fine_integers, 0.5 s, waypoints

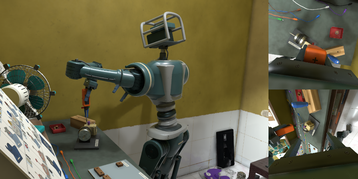R 367 12 1087, 7 71 -70, -6 -70 -71, 90. L 417 262 1100, 14 32 -94, 91 -42 0, 42. Base. Camera -700 1182 1440, 61 -77 -19, -78 -62 3
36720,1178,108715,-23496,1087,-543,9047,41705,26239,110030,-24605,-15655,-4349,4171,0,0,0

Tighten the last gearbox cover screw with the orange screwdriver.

36774,1176,108658,-23501,1069,-518,9047,41677,26237,108532,-24621,-15655,-4353,3174,-10,-5,4
